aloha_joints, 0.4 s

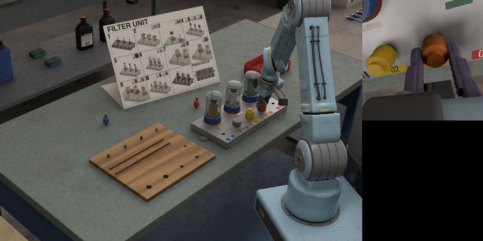R joints 96 29 -1 120 11 26 -58, 22 -460 911, 8 -18 -98, -88 -47 1, 28. Torso joints 511. Base. Camera 802 1040 1918, -26 -80 -55, -96 29 4
[1.677, 0.508, -0.023, 2.097, 0.196, 0.448, -1.006, 0.38, 0.511, 0.000, 0.000, 0.000]

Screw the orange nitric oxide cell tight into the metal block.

[1.269, 0.562, -0.460, 2.072, 0.363, 0.472, -0.244, 0.25, 0.511, 0.000, 0.000, 0.000]
